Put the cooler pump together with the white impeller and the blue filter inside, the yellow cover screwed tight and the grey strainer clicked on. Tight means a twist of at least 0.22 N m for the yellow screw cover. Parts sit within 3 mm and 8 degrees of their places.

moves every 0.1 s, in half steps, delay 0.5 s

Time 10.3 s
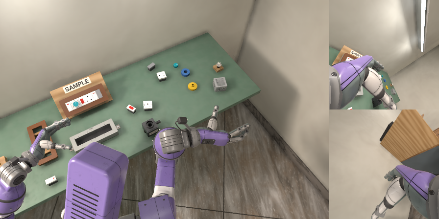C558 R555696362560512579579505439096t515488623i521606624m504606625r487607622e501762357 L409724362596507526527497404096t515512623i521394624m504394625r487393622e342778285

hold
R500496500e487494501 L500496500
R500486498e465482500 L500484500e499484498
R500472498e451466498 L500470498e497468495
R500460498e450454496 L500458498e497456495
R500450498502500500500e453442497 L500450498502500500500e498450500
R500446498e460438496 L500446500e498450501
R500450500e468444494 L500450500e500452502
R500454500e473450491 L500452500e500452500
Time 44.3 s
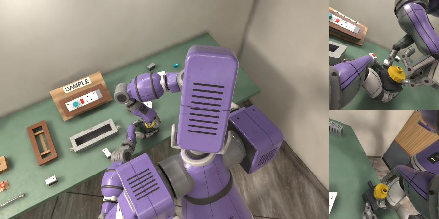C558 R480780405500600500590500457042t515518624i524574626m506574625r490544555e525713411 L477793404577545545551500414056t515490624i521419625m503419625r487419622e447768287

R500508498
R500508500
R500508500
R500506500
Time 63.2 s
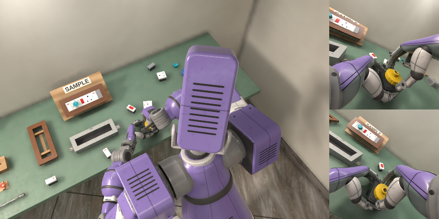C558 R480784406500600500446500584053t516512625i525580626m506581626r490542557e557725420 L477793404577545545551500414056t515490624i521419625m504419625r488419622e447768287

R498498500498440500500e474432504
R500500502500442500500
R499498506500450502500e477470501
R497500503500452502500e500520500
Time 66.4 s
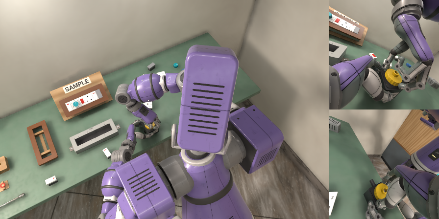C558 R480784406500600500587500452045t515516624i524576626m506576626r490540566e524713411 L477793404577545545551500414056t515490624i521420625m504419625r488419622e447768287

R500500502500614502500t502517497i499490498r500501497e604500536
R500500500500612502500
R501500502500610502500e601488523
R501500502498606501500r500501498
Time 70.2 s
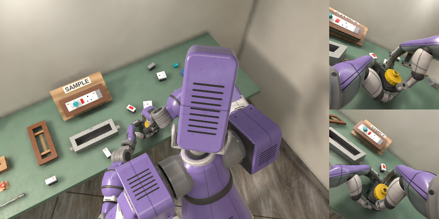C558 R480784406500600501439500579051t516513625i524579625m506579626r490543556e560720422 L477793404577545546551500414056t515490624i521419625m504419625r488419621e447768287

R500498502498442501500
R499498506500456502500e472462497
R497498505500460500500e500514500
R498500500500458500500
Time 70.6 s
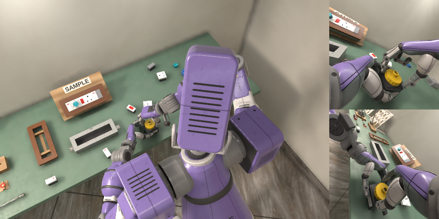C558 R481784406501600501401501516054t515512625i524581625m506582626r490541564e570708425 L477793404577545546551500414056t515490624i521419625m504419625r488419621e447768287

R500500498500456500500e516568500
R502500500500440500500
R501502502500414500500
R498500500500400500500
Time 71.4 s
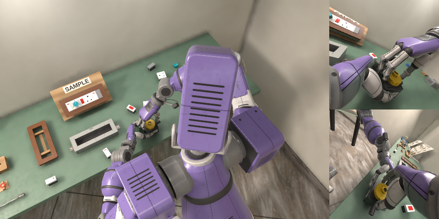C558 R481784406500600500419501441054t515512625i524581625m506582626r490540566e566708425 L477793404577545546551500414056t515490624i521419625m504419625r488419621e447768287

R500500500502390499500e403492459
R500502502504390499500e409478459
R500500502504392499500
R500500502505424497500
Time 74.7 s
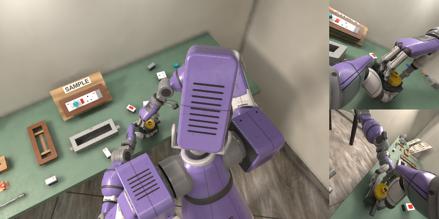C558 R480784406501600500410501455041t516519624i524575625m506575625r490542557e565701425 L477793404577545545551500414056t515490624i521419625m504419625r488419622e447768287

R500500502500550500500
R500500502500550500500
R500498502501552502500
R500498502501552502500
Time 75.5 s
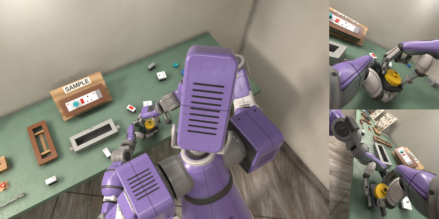C558 R480784406501600499402501520041t515519624i525575625m506575625r490543556e571710425 L477793404577545545551500414056t515490624i521419625m504419625r488418622e447768287

R501500502500552498500t512536489
R501500502500552498500
R501500502500552498500t515536489m498481494
R503500503500542498500 Lt503470494
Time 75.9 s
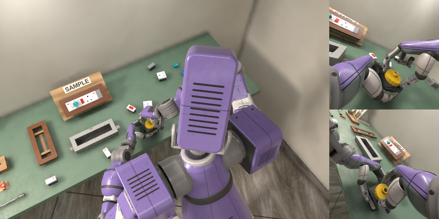C558 R480784406500600499416500554041t511518624i525574625m507575625r490543556e568717424 L477793404577545545550500414056t515490624i521419625m504419626r488418622e447768287

R503500503500528498500t516536488i496485496m497480493
R503502503500522498500e480498497
R505502503500522498500t517537488
R505504503500520498500t509534489i497488497m499479493e482496498
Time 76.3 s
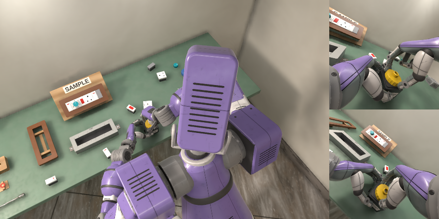C558 R480784405499600500441500580040t509518624i525572625m508576625r490543556e561722422 L478792404577545545550500413056t514490624i521419626m504418626r488418622e447768287

R508504502500520498500t499526491i498489497m499478493
R510504500499532496500t491520492i499486496m500479493
R511504497499542496500t490511497i499487497m499480494
R510506494499530496500m499481494
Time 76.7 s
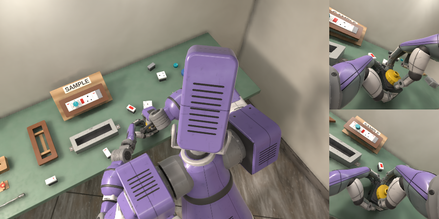C558 R480784405499600500459500591038t516520624i524569625m507576625r490543556e555725420 L478792404577545544550500413056t515490624i521419626m504418626r488418622e446768287

Rt492508497i499490497m498480493 Li499514498
R512506493497504497500t493510496i499488496m499479492
Rt494510495i499489496m499479492
R512508493t494511495i498489496m498479492
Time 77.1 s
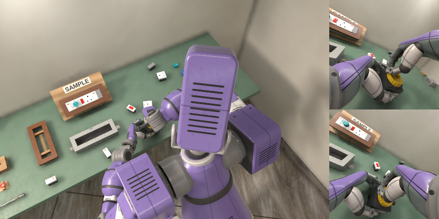C558 R479784407498600501476499597001t528549615i522560623m506569624r490543556e551725419 L479792404577545545550501413056t517492624i522421625m505420625r488419621e447768287

Rt494511495m497482493
R510506492t494500500i500496498m498488495r500500501
R510504492t490477507i502514502m500506500r500499505
R508500494t490463508i501522502m500519500r500500507
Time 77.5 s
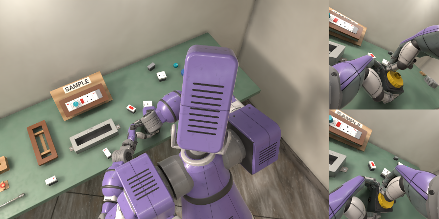C558 R479783407498600501489499599000t525550617i522555623m507566625r490543556e548727418 L479792404577545545550501413056t516493624i522422625m505421625r488419621e447768287

R503496495t489460508i502526501r500498507 Li498511499m499507499
R506494493499496496500t486454504i500517500m499515500 L491504502498498501500
R507492496499494496500t485460498r500499503 L493500502t501466494i499513498r500504500
R503488497499484498500t491479497e508480510
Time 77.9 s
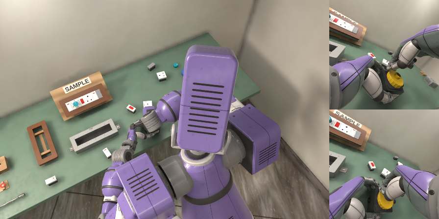C558 R479783407498600501490499599000t526551617i522557624m507564625r490543556e548727418 L479792404577545545550501413056t515493624i522422625m505421625r488419622e447768287

R501492496498476500500t499502500m500501500r500500501
R503498497498468500500t502512502 Lt501468494i500515497m500509497
R504500499498464500500
R504500499500462500500t502506501
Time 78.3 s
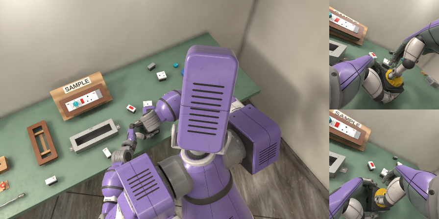C558 R479782406499600501490499599055t519514625i524584626m507583626r490541565e548727418 L478793404577545545551500414056t516492624i521421626m504420626r488419622e447768286

R502500499500462500500
R503500497498464500500e531480510
R505500497498464500500
R505500497498462500500
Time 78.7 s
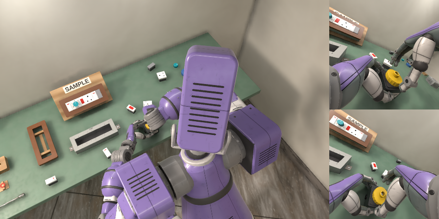C558 R480780406500600500474500597070t513502624i523586626m506586625r490541566e551724420 L477793404577546545551500414056t516491624i521420626m503420626r487419622e447768287

R504500499500462500500
R504500499500462500500 Lt500468494i500515498m501509498r501505499
R502500499498464500500e528480505
R502500499498470500500
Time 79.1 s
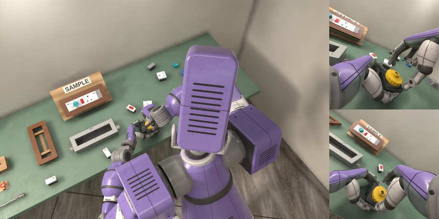C558 R481780406501600500449501586064t515507625i523586626m506586625r490540566e558720422 L477793404577546545551500414056t516491624i521420625m503420625r487419622e447768287

R502500499500480500500
R502500499500490500500
hold
hold
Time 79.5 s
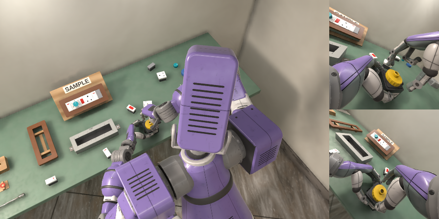C558 R482780405501600500427501569064t515507625i523586626m506586625r490540566e565717424 L477793404576546545551500414056t516491624i521420625m503420625r487419622e447768287

hold
R498506501t500503500i500497500m500496500
R497510503500500502500t500507500r500500499
R497516503t500501500i500499500m500498500r500499500 Lt499468494r500504499
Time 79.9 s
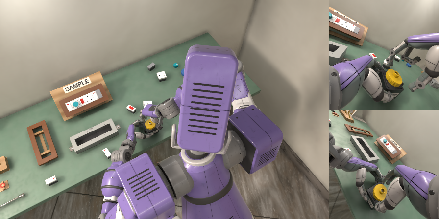C558 R482780405502600500417502556064t515507625i523586626m506586625r490540566e569715424 L477793404577546545551500414056t516491624i521420625m504420625r488419622e447768287

R497520503501500502500t500505500i500498500m500497500r500500499
R498518501t500499500i500499500m501500500r500500501
R498514501
Rm500501500
hold
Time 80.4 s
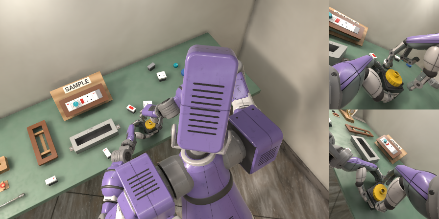C558 R482781405501600499417501556058t515510625i523584626m506583626r490540566e569715424 L477793404577546545551500414056t516491624i521420625m504420625r488419622e447768287

hold
Rt500504500i500496500m500495500r500500499
R502500500500502500500
Rt500504500i500496500m500495500
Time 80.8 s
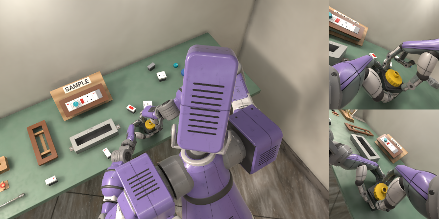C558 R481784406500600500417500556056t515512625i523583626m507583626r490540566e569718423 L477793404577546545551500414056t515491624i521420625m504419625r487419621e447768287

R500500498500504500500t500504500i500500499m500495500
Rt500504500m500494500
R500500500500504500500t500504500m500499500
R500500500500508500500t501511498i500494500m500493498r500500499
R500500500500512500500t502525494i499487499m500487496r500500497
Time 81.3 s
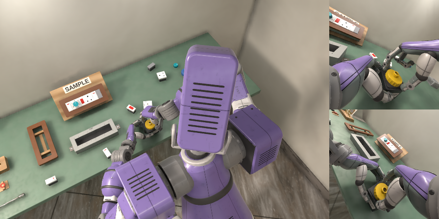C558 R481785406500600500417500556051t515514625i523581626m506579626r490540566e569718423 L477793404577546545551500414056t515491624i521420625m504419625r487419621e447768287

R500500500500516500500t503535489i499483497m499481493
R500500500500520500500i499486498m499480493r500500497e484504500
R498500500500522500500t505535489i498484497m499477492r500500497
R498500500500522498500t507535489
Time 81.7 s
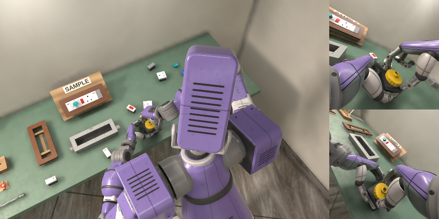C558 R481785406500600500419500558047t515516625i524580625m506576626r490540566e568719423 L477793404577546545551500414056t515491624i521420625m504419626r487419621e447768287

R500500500500520498500t509535489r500501497
R500500500498518500500
R502500500498512500500t512535488r500501497
hold
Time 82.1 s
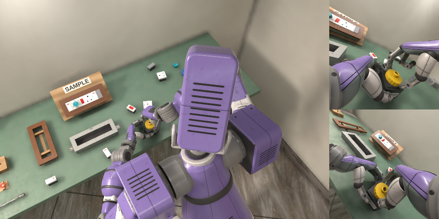C558 R481785406500600500426500567042t512520624i524576625m506577626r490540563e566720423 L477793404577546545551500414056t515491624i521420625m504419626r487419621e447768287

R500500500500504498500
R500500500500506498500t514535488r500501499
hold
R500500500 Li500516498m501511497
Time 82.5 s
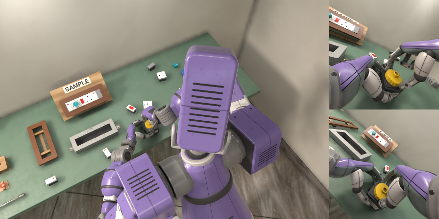C558 R481785406500600500436500577041t509519624i524575625m506576626r490541559e563722422 L477793404577546545551500414056t515491624i521420625m504419626r487418621e447768287

R500500500500500500500t515536488r500501499 L500500500500500500500
hold
hold
hold
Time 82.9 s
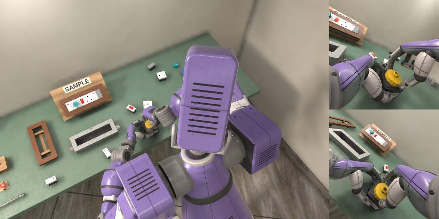C558 R481785406500600500438500578041t509520624i525575625m506576626r490542557e562722422 L477793404577546544550499414056t515491624i521420625m504419626r487418621e447768287

hold
Rt509521496i498491499m500487497 Lt501483498i500509499m500507498r500503500
R500498500t501502500i500499500m500499500 L500498500t500498500i500501500m500501500r500501500
R500496500t500499500i500501500m500501500 L500496500t500501500i500499500m500499500r500499500
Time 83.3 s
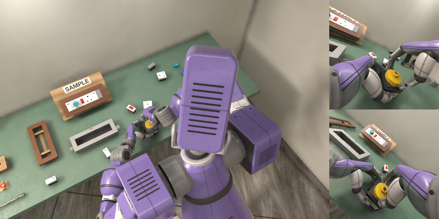C558 R481785406500600500437499578041t511519624i525575625m506576626r490543556e563722422 L477793404578545543549499413056t514490624i521420625m504418626r487417621e446767287

R500496500t500499500i500502500m500502500 L499496498t500501500i500498500m500498500r500498500
R498490500t501499500i500502500m500503500 L495492497t500501500i500498500m500498500r500498500
R498482500t501498500i500502500m500503500 L489488493t501502500i500498500m500497500r500497500
R498476501497502503500t502491500i499507500m500507500r500499503 L481480487t501507500i500493500m500493500r500493500
R498474508494504507500t503488500i499512500m500511499r500499505 L469470482t501510500i500488500m500488499r500488500
R494472517491508512500t503486500i499516500m500515499r500499505 L458462479500496502500t501510501i500488500m500489500r500488500
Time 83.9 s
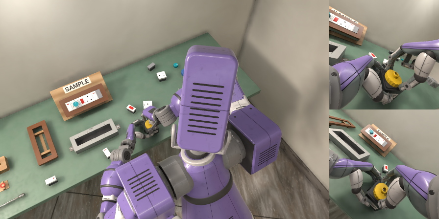C558 R481784406500600500438500578045t511517624i525577625m506577626r490543556e563722422 L477792404578545544550499413060t513493624i521418626m504417626r487416622e446768287

R492474525487512517500t502488500i499514500m500513499r500499505 L446462478500492502500t501505501m500493500r500494500
R492484533486516521500i499507500m500507500r500499505 L434466477498484501500
R493494544485518525500i500501500r500499504e542506498 L423472479497478503500
R498498557485520527500r500499503e550506496 L415476479495470505500
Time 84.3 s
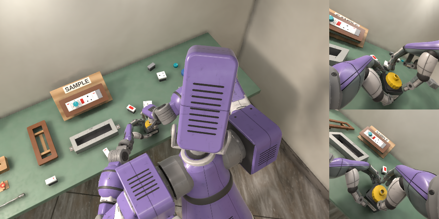C558 R481780406498600499439500579056t512511624i525582625m506583626r490543557e563721423 L474789402577545545550499414071t514498624i521412626m504411626r487410622e445766285

R506498567485522527500e555510493 L410482482494466507500
R516502576487524528500e562512491 L403484482494462507500
R525502580491524529500e563510487 L405486485494462507500
R535502585493524527500e565504485 L405484485493460504500
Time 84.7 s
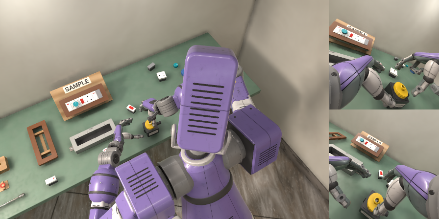C558 R479776411485598491446499584085t515497624i524598626m506597625r490541564e569721423 L462781398572547550557499418087t515505625i521402626m504402626r487401622e440762280

R546502590493524527500 L403484484493460504500
R556502590494524525500 L403486484493460504500
R565502586497522522500 L404484487491460504500
R572504582499522520500 L402484486491460504500
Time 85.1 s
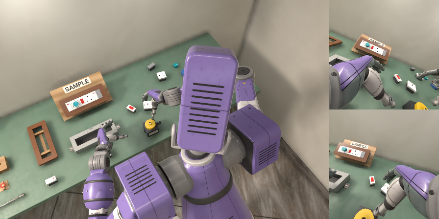C558 R480776426464592486461499592085t515497624i524597626m506597625r490540566e580722422 L441778394556553564576499435087t515505625i521402626m504402626r487401622e443762274

R576502576500520518500 L404486487491462504500
R583502574500520516500e556490475 L402486486491460504500
R586502569502518515500e551486476 L406484487491460502500
R589504563502518515500 L416486489492466500500
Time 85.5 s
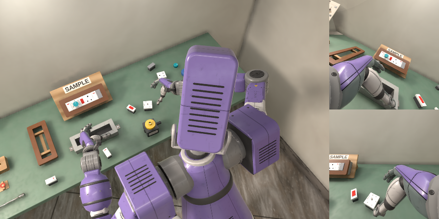C558 R489776445445583490478498598085t515497624i524597626m506597625r490540566e594723418 L420774391534558574591499459087t515505625i521402626m504402626r487401622e448765275

R594504560501520513500 L426488492492470500500
R594508552501520513500 L446492495494478500500
R595516548499520512500 L466496496496486501500
R596528544498520510500 L484498498498492501500
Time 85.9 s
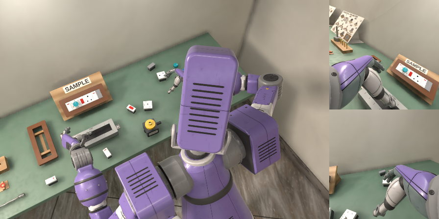C558 R506776461434575498493496600085t515497624i524597626m506597625r490540566e606723412 L399771388511563577599499486087t515505625i521402626m504402626r487401622e449768283

R589534539498520510500
R579538530496520509500
R566536523496518507500 L500500500
R548528516497514503500e504508491
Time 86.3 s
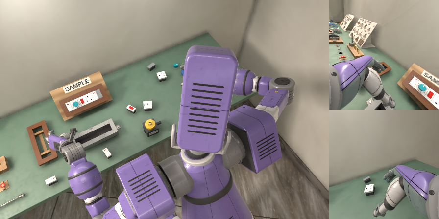C558 R525777473427568509507495600085t515497624i524597626m506597625r490540566e616721406 L384769387497567574600499505087t515505625i521402626m504402626r487401622e446768291

R531518510497508503500
R515508506500504502500
hold
hold
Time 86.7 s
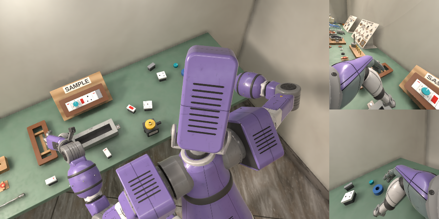C558 R543784481425563517521499598085t515497624i524597626m506597625r490540566e621723401 L383769387495567574600499508087t515505625i521402626m504402626r487401622e445768293

hold
Ri499501500m500499500
Rt500498500i497503500m499486498
Rt500495499i494506499m498460482
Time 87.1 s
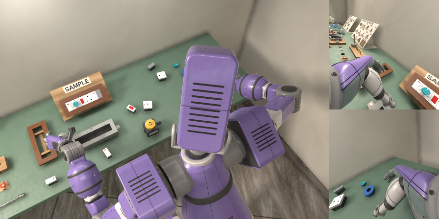C558 R549787483424562520526500596085t515497624i524597626m506597625r490540566e622725399 L383769387495567574600500508087t515505625i521402626m504402626r487401622e445768293

Rt500493499i493507498m499454463
Rt501493499m501467454
hold
Ri499501500
hold
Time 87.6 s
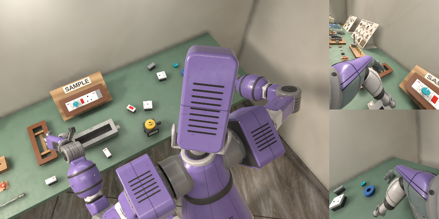C558 R549787483424562521526500596083t515495624i522599626m506587624r490540566e622725399 L383769387495567574600500508087t515505625i521402626m504402626r487401622e445768293

hold
hold
R492502506t499510501i499495501
R482504514t499516502i499489502
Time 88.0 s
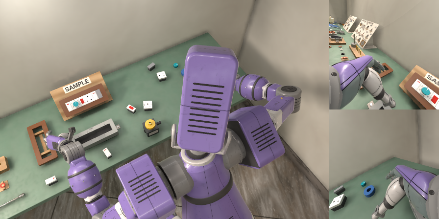C558 R549787483424562521526500596072t515488623i516605624m506544576r490540566e622725399 L383769387495567574600500508087t515505625i521402626m504402626r487401622e445768293

R468510523t500515501i500488501
R458514529t500510500i500487500
R448518535t500503500i500495501m500500499
R446522536t501516499i501483500m501500497r500500498
R447526532t500501500i501500500m501500500r500500499
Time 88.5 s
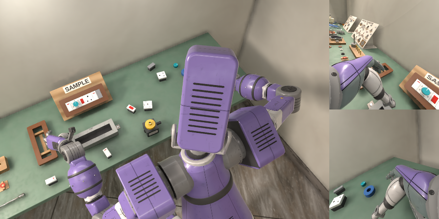C558 R549787484424562521526500596069t515490624i515604624m506544575r490540566e622725399 L383769386495567574600500508087t515505625i521402626m504402626r487401622e445768293

R454526526500500500500t501512499i501490499m500500499r500500499
R467526517t499494500i499505499m500500501r500500501
R481522510
R491514504m500500501
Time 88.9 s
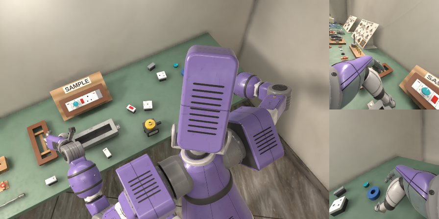C558 R540790489424562520526500597045t515506625i515589626m506544574r490540566e614729404 L383769387495567574600500508087t515505625i521402626m504402626r487401622e445768293

R493508502t500497500
R498504501
hold
hold
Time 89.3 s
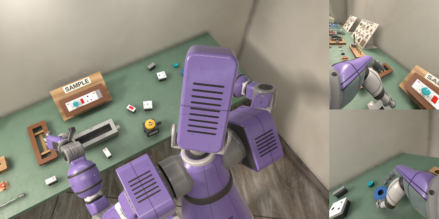C558 R531796495424562520526500597032t516515624i516580626m506544573r490540565e602735409 L383769387495567574600500508087t515505625i521402626m504402626r487401622e445768293

hold
R500502500t500504500i500494500
hold
Rt500504500i500494500
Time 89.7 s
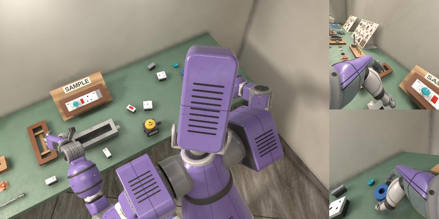C558 R529798496424562520526500597042t515508625i515586625m506544574r490540566e600737409 L383769387495567574600500508087t515505625i521402626m504402626r487401622e445768293

Rt500503500i500495500
Rt500503500i500495500
Rt500503500i500495500
Rt500504500i500495500
Rt500504500i500496500
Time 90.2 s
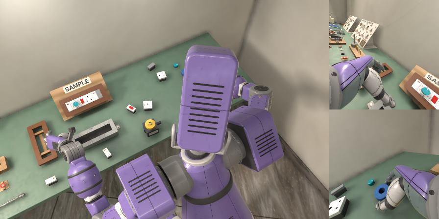C558 R529798496424562520526500597037t515511625i515580625m506544574r490540566e600737409 L383769387495567574600500508087t515505625i521402626m504402626r487401622e445768293

Rt501502500i501498500
Rt501507499i501494499m500500498r500500498
Rt501511498i502489498m500500497r500500497
Ri501489498m500500497r500500497
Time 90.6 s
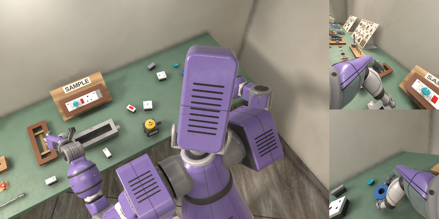C558 R529798496424562520526500597031t515514625i515575625m506544574r490540566e600737409 L383769387495567574600500508087t515505625i521402626m504402626r487401622e445768293

Rt500512499i501487498m500500497r500500497
Rm500500497r500500497
Ri501488498m500500497r500500497
R499494498m500500497r500501497
R498486491500498500500
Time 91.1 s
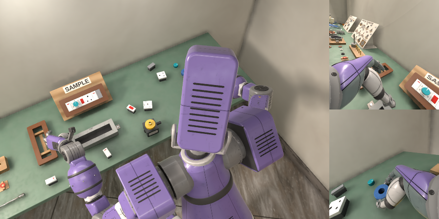C558 R529798496424562520526500597028t515516624i515574625m506544572r490540564e600737409 L383769387495567574600500508087t515505625i521402626m504402626r487401622e445768293

R493478478500494500500t501512498m500500497r500501497
R489474462500490500500
R482472440500484500500m500500497r500501498
R476472422500478500500
